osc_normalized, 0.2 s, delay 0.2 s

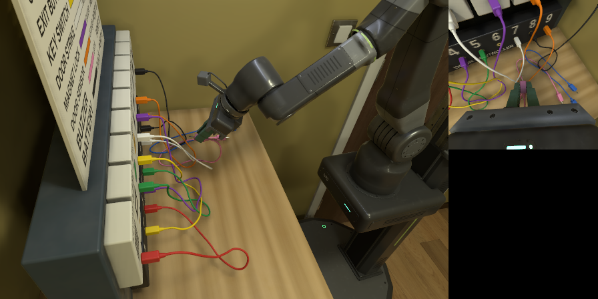R 592 -100 127, 44 -32 -84, -44 -89 11, 13. Camera 746 486 643, -26 -69 -68, -96 29 7

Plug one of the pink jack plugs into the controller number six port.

[0.244, -0.002, -0.057, -0.004, 0.000, 0.179, 1.00]
